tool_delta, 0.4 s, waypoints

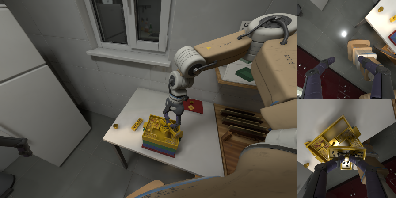R 107 440 295, -4 99 -11, 57 -7 -82, 8, tips 0 -12 145, 0 13 146. L -379 313 94, 0 100 0, 90 0 44, 59, tips 0 38 146, 0 -38 146. Base. Head -26 43. Camera 1479, 0 68 73, 100 0 0

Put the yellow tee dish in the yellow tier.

R481475546503511430492t500513493i500479490 L500500500500500500501t500500500i500500500 B500500500
